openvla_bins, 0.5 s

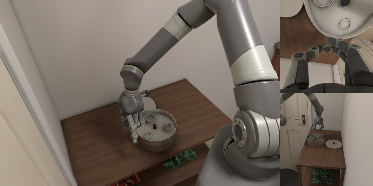R -53 143 982, -10 83 55, 58 50 -64, 26, tips 0 -23 175, 30 13 175, 0 26 179, -30 99 175. Base. Camera 870, -4 -76 -64

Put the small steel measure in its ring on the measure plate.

191 135 124 124 120 126 18 128 127 128 128 129 129 128 128 128 128 127 129 128 128 128
